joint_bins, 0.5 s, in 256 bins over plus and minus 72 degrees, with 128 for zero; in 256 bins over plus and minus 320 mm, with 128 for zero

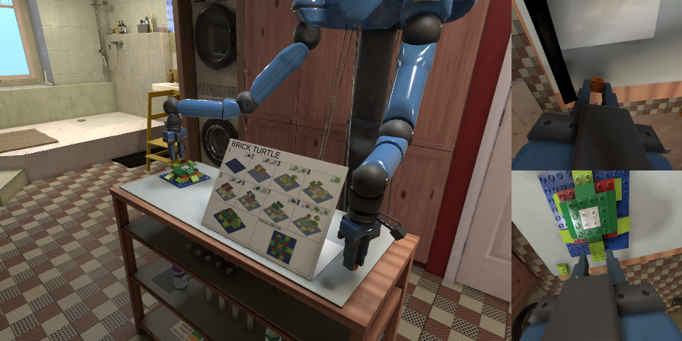R joints 45 37 58 0 -94 -130, 477 -619 97, -1 0 -100, 100 -8 0, 35. L joints 10 31 60 2 -92 -117, 610 295 58, 0 -4 -100, -96 29 -1, 25. Torso joints 760. Base. Camera 1262 534 554, -70 -61 -36, -66 76 0

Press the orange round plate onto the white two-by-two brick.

128 128 127 128 128 128 94 138 98 178 127 107 123 36 128 128 128 128
